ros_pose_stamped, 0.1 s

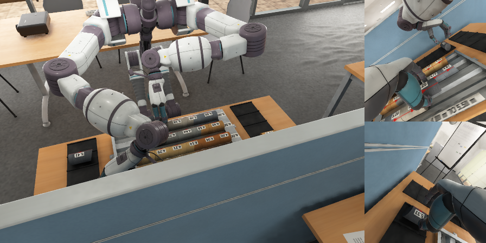R 895 -303 84, 0 -11 -99, -1 -99 11, 49, tips 21 24 153, 29 93 155, 5 93 155. L 606 -93 98, 11 -1 -99, -99 1 -11, 41, tips 22 -27 153, 30 -88 154, 5 -89 154. Base. Camera 1406 -232 873, -67 21 -71, 31 95 -1
right_pose: {position: {x: 0.8952, y: -0.3029, z: 0.0843}, orientation: {x: 0.999, y: -0.005, z: -0.002, w: 0.054}}
right_gripper: {position: 0.0485}
right_thumb: {thumb_x: 0.0208, thumb_y: 0.0239, thumb_z: 0.1529}
right_index: {index_x: 0.0294, index_y: 0.0927, index_z: 0.1548}
right_middle: {middle_x: 0.0054, middle_y: 0.0929, middle_z: 0.1548}
left_pose: {position: {x: 0.6058, y: -0.0929, z: 0.0978}, orientation: {x: -0.704, y: 0.708, z: -0.042, w: 0.034}}
left_gripper: {position: 0.0407}
left_thumb: {thumb_x: 0.0215, thumb_y: -0.0272, thumb_z: 0.1532}
left_index: {index_x: 0.0299, index_y: -0.0881, index_z: 0.1544}
left_middle: {middle_x: 0.0054, middle_y: -0.0886, middle_z: 0.1542}
base: {forward: 0.0000, left: 0.0000, turn_left: 0.000}

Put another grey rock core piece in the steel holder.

right_pose: {position: {x: 0.8966, y: -0.3029, z: 0.0792}, orientation: {x: 0.999, y: -0.005, z: -0.002, w: 0.054}}
right_gripper: {position: 0.0489}
right_thumb: {thumb_x: 0.0214, thumb_y: 0.0229, thumb_z: 0.1534}
right_index: {index_x: 0.0293, index_y: 0.0930, index_z: 0.1548}
right_middle: {middle_x: 0.0058, middle_y: 0.0935, middle_z: 0.1548}
left_pose: {position: {x: 0.6063, y: -0.0934, z: 0.0941}, orientation: {x: -0.702, y: 0.710, z: -0.039, w: 0.032}}
left_gripper: {position: 0.0263}
left_thumb: {thumb_x: 0.0237, thumb_y: -0.0567, thumb_z: 0.1452}
left_index: {index_x: 0.0296, index_y: -0.0692, index_z: 0.1494}
left_middle: {middle_x: 0.0058, middle_y: -0.0783, middle_z: 0.1512}
base: {forward: 0.0001, left: 0.0001, turn_left: 0.000}
